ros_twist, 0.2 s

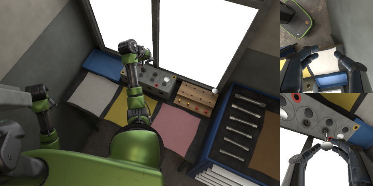R 681 -249 205, 26 3 -96, 0 100 4, 25, tips 0 -22 145, 12 19 146, -12 21 147. L 468 269 214, 0 0 -100, 76 64 0, 40, tips 0 29 146, 12 -28 147, -12 -28 147. Base. Camera -28 -263 1247, 44 4 -90, -6 -100 -7

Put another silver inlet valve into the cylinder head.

right_twist: {linear: {x: 0.000, y: -0.002, z: -0.021}, angular: {x: 0.00, y: -0.02, z: 0.00}}
right_gripper: {position: 0.010}
right_thumb: {thumb_x: 0.000, thumb_y: 0.000, thumb_z: 0.000}
right_index: {index_x: 0.000, index_y: 0.000, index_z: 0.000}
right_middle: {middle_x: 0.000, middle_y: 0.000, middle_z: 0.000}
left_twist: {linear: {x: 0.000, y: 0.000, z: 0.000}, angular: {x: 0.00, y: 0.00, z: 0.00}}
left_gripper: {position: 0.040}
left_thumb: {thumb_x: 0.000, thumb_y: 0.000, thumb_z: 0.000}
left_index: {index_x: 0.000, index_y: 0.000, index_z: 0.000}
left_middle: {middle_x: 0.000, middle_y: 0.000, middle_z: 0.000}
cmd_vel: {linear: {x: 0.000, y: 0.000}, angular: {z: 0.00}}
